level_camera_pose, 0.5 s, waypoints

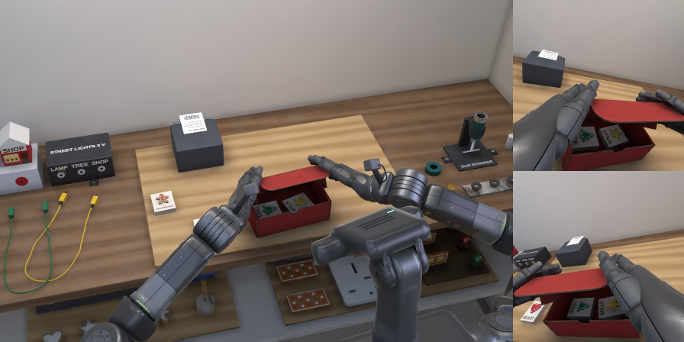R 129 1051 1067, -81 58 -10, -16 -4 99, 30, tips 56 104 74, 27 143 96, 4 153 102, -17 144 98, -40 123 85. L 38 1054 1043, 75 57 33, 37 5 -93, 29, tips 56 -104 74, 27 -143 97, 4 -153 102, -19 -142 101, -40 -121 88. Base. Camera 1986, 0 67 74, 100 0 0
R532763517419558490484496599030t500500500i500500500m500500500r500500500l500500500 L510763511575557533537505407029t500500500i500500500m500500500r500500500l500500500 B500500500

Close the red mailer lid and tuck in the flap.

R539767518439577483460489591029i500499502m500499500r499501499 L506769508564573526521516404029t500499500m500500501r501496496l499498497
